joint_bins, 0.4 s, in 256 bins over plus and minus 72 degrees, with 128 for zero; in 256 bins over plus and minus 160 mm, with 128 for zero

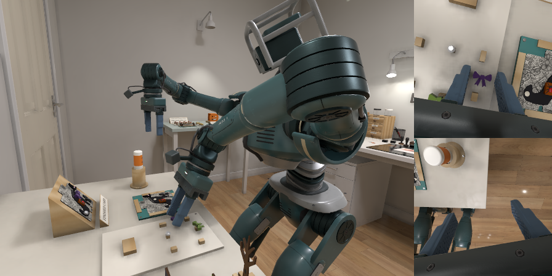R joints 108 50 -86 105 -73 104 -142, 424 -218 177, 0 0 -100, 33 -94 0, 80. L joints 113 34 -121 129 65 -69 105, 422 125 24, 46 3 -89, 8 -100 0, 37. Torso joints 264. Base. Camera 526 594 315, -35 -91 -20, -93 36 2

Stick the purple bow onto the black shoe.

128 128 128 128 128 128 128 185 128 129 134 110 165 129 97 96 128 128 128 128
